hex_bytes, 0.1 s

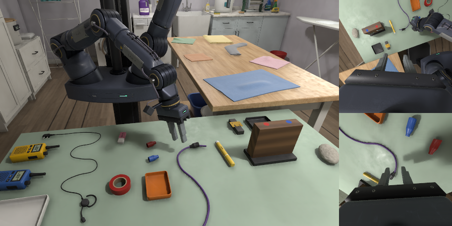R 36 467 588, 25 95 -18, -70 30 65, 32. L 208 58 722, -6 98 -17, -96 -1 26, 44. Camera 1326, 0 53 85, 100 0 0

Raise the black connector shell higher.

803801742800800800B52800800800800800800990
